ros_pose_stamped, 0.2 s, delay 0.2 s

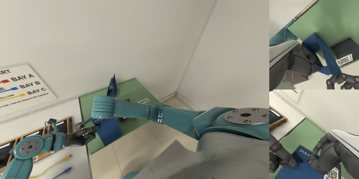R 435 -32 161, 1 10 -100, 100 -10 0, 0, tips 17 40 108, 22 43 98, 6 45 63. L 397 6 137, 2 -100 0, 20 0 98, 0, tips 16 -41 124, 17 -50 125, 6 -45 62. Base. Camera 128 -45 593, 62 -40 -68, -54 -84 0
right_pose: {position: {x: 0.4345, y: -0.0317, z: 0.1606}, orientation: {x: -0.740, y: -0.671, z: -0.036, w: 0.034}}
right_gripper: {position: 0.0000}
right_thumb: {thumb_x: 0.0166, thumb_y: 0.0396, thumb_z: 0.1084}
right_index: {index_x: 0.0216, index_y: 0.0426, index_z: 0.0978}
right_middle: {middle_x: 0.0061, middle_y: 0.0451, middle_z: 0.0630}
left_pose: {position: {x: 0.3965, y: 0.0063, z: 0.1373}, orientation: {x: 0.703, y: 0.075, z: -0.064, w: 0.704}}
left_gripper: {position: 0.0000}
left_thumb: {thumb_x: 0.0157, thumb_y: -0.0407, thumb_z: 0.1243}
left_index: {index_x: 0.0174, index_y: -0.0503, index_z: 0.1250}
left_middle: {middle_x: 0.0064, middle_y: -0.0450, middle_z: 0.0622}
base: {forward: 0.0000, left: 0.0000, turn_left: 0.000}

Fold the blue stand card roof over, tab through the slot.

right_pose: {position: {x: 0.4342, y: -0.0319, z: 0.1504}, orientation: {x: -0.739, y: -0.672, z: -0.029, w: 0.034}}
right_gripper: {position: 0.0002}
right_thumb: {thumb_x: 0.0199, thumb_y: 0.0586, thumb_z: 0.0960}
right_index: {index_x: 0.0217, index_y: 0.0391, index_z: 0.1015}
right_middle: {middle_x: 0.0061, middle_y: 0.0444, middle_z: 0.0638}
left_pose: {position: {x: 0.4045, y: 0.0064, z: 0.1340}, orientation: {x: 0.701, y: 0.096, z: -0.085, w: 0.702}}
left_gripper: {position: 0.0003}
left_thumb: {thumb_x: 0.0236, thumb_y: -0.0698, thumb_z: 0.1098}
left_index: {index_x: 0.0216, index_y: -0.0253, index_z: 0.1115}
left_middle: {middle_x: 0.0064, middle_y: -0.0450, middle_z: 0.0621}
base: {forward: 0.0000, left: -0.0001, turn_left: 0.000}
